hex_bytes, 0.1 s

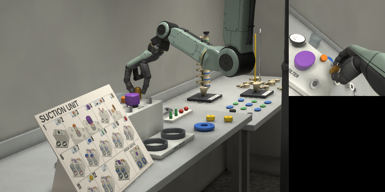R -42 386 1864, -2 100 -1, -90 -2 44, 26, tips 19 33 148, 31 78 149, 8 78 149, -13 50 72. Base. Camera 568, -1 22 98, 100 4 0

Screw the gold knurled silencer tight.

80080080080680466BC3A8008008008008008008008008008007FA81E800800800
